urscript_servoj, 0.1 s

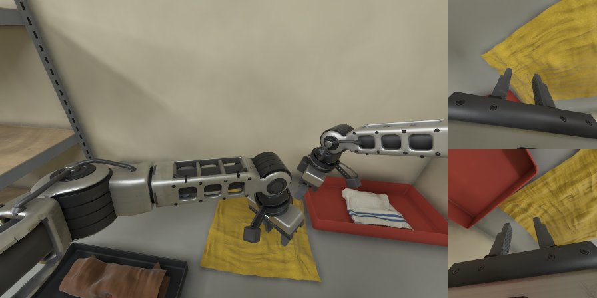R joints 105 48 -128 84 -75 51 159, 539 -289 95, 21 13 -97, -77 64 -7, 40. L joints 79 -7 -92 77 77 -73 28, 402 -165 96, 7 -24 -97, 84 54 -7, 38. Torso joints 417. Base. Head -6 32. Camera 129 -9 513, 85 -8 -52, -10 -100 0
servoj([1.8301, 0.8323, -2.2282, 1.4645, -1.3091, 0.8893, 2.7682]) # right
rq_move(161) # right
servoj([1.3816, -0.1148, -1.5990, 1.3462, 1.3401, -1.2759, 0.4915]) # left
rq_move(167) # left
set_torso([0.417])
set_base([0.000, 0.000, 0.0000])
set_head([-0.0999, 0.5516])

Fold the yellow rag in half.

servoj([1.8597, 0.8611, -2.2387, 1.5402, -1.3458, 0.8949, 2.7415]) # right
servoj([1.4000, -0.0425, -1.6016, 1.3830, 1.3454, -1.2737, 0.3116]) # left
rq_move(160) # left
set_base([0.000, 0.000, -0.0001])
